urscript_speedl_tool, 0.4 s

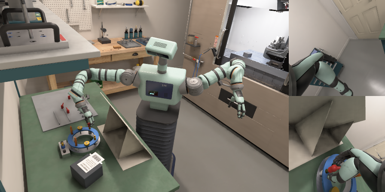R -308 778 976, 0 100 0, 71 0 -71, 34, tips 13 16 105, 20 62 105, 5 63 105. L 514 578 876, 0 100 0, -19 0 98, 81, tips 13 10 103, 18 -89 104, 3 -90 105. Base. Camera 882, 2 50 87, 100 -5 0

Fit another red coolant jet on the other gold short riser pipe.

speedl(in_tool([0.001, 0.000, -0.058, 0.00, 0.00, 0.00]), a=5) # right
rq_move(147) # right
set_thumb([0.000, 0.000, 0.000]) # right
set_index([0.000, 0.000, 0.000]) # right
set_middle([0.000, 0.000, 0.000]) # right
speedl(in_tool([0.000, 0.000, 0.000, 0.00, 0.00, 0.00]), a=5) # left
rq_move(0) # left
set_thumb([0.000, 0.000, 0.000]) # left
set_index([0.000, 0.000, 0.000]) # left
set_middle([0.000, 0.000, 0.000]) # left
set_base([0.000, 0.000, 0.000])
